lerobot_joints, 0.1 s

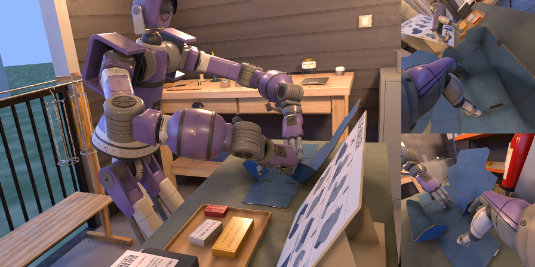R joints 82 54 -74 74 127 -51 -22, 535 -195 73, -30 55 -78, 86 50 2, 49, tips 15 3 125, 16 91 125, 6 44 74, -10 40 66. L joints 86 31 -78 82 87 -51 -41, 536 25 25, 11 1 -99, -15 99 -1, 94, tips 17 9 123, 21 -106 124, 5 -94 128, -13 -107 122. Torso joints 467. Base. Camera 762 -1094 468, -43 86 -28, 90 41 -11
{"right_j1.pos": 82.4, "right_j2.pos": 54.3, "right_j3.pos": -74.1, "right_j4.pos": 74.2, "right_j5.pos": 127.4, "right_j6.pos": -51.3, "right_j7.pos": -22.1, "right_grip.pos": 51, "right_thumb_x.pos": 15.1, "right_thumb_y.pos": 2.9, "right_thumb_z.pos": 124.5, "right_index_x.pos": 15.6, "right_index_y.pos": 91.0, "right_index_z.pos": 125.3, "right_middle_x.pos": 6.5, "right_middle_y.pos": 43.7, "right_middle_z.pos": 74.1, "right_ring_x.pos": -9.9, "right_ring_y.pos": 40.3, "right_ring_z.pos": 66.0, "left_j1.pos": 85.6, "left_j2.pos": 31.2, "left_j3.pos": -78.5, "left_j4.pos": 82.2, "left_j5.pos": 87.0, "left_j6.pos": -50.6, "left_j7.pos": -41.2, "left_grip.pos": 98, "left_thumb_x.pos": 17.1, "left_thumb_y.pos": 8.9, "left_thumb_z.pos": 122.5, "left_index_x.pos": 20.7, "left_index_y.pos": -106.2, "left_index_z.pos": 123.8, "left_middle_x.pos": 5.0, "left_middle_y.pos": -93.7, "left_middle_z.pos": 127.6, "left_ring_x.pos": -12.5, "left_ring_y.pos": -106.9, "left_ring_z.pos": 121.6, "t1.pos": 467.3, "forward.pos": 0.0, "left.pos": 0.0, "turn_left.pos": 0.0}

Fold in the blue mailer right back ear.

{"right_j1.pos": 85.7, "right_j2.pos": 55.1, "right_j3.pos": -73.8, "right_j4.pos": 76.9, "right_j5.pos": 124.0, "right_j6.pos": -54.0, "right_j7.pos": -23.1, "right_grip.pos": 51, "right_thumb_x.pos": 15.5, "right_thumb_y.pos": 3.0, "right_thumb_z.pos": 124.5, "right_index_x.pos": 15.5, "right_index_y.pos": 91.2, "right_index_z.pos": 125.3, "right_middle_x.pos": 6.5, "right_middle_y.pos": 43.7, "right_middle_z.pos": 74.2, "right_ring_x.pos": -9.9, "right_ring_y.pos": 40.3, "right_ring_z.pos": 65.3, "left_j1.pos": 89.4, "left_j2.pos": 30.6, "left_j3.pos": -77.0, "left_j4.pos": 84.3, "left_j5.pos": 87.4, "left_j6.pos": -54.9, "left_j7.pos": -36.5, "left_grip.pos": 100, "left_thumb_x.pos": 15.0, "left_thumb_y.pos": 10.9, "left_thumb_z.pos": 123.5, "left_index_x.pos": 20.6, "left_index_y.pos": -106.7, "left_index_z.pos": 124.1, "left_middle_x.pos": 5.0, "left_middle_y.pos": -100.7, "left_middle_z.pos": 126.6, "left_ring_x.pos": -12.5, "left_ring_y.pos": -106.9, "left_ring_z.pos": 121.5, "t1.pos": 467.7, "forward.pos": 0.0, "left.pos": 0.0, "turn_left.pos": 0.0}
